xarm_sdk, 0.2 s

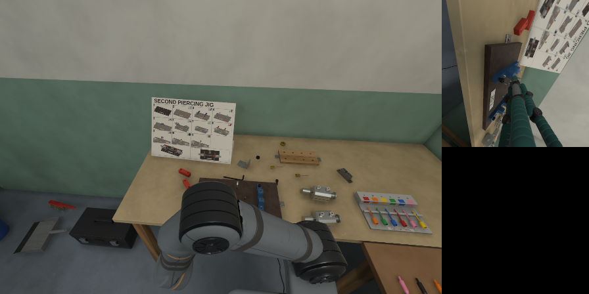R 426 251 80, 89 -16 -44, 37 81 45, 17. Base. Camera 24 177 710, 75 7 -66, 9 -100 0
arm.set_servo_cartesian([425.6, 251.5, 79.9, 134.3, 51.2, 117.0])
arm.set_gripper_position(115)
base.move(0.0, 0.0, 0.0)

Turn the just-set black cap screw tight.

arm.set_servo_cartesian([428.3, 251.9, 79.8, 151.0, 40.6, 135.2])
base.move(-0.2, 0.0, 0.0)
